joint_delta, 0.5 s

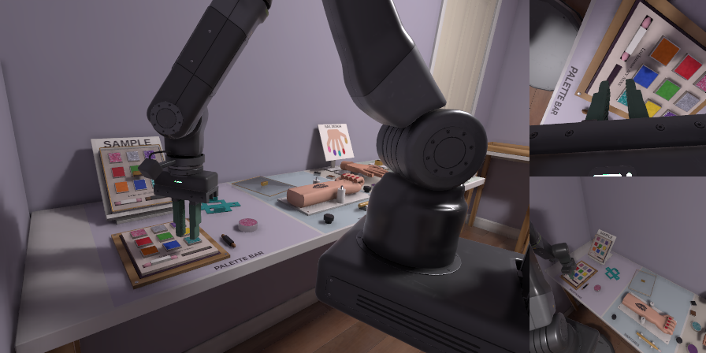R joints -38 41 106 0 33 -71, 415 191 60, 0 0 -100, 95 32 0, 20. Torso joints 476. Base. Camera 3 514 318, 56 -78 -27, -80 -59 5

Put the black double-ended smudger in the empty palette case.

R541485539500477239500 B500500500
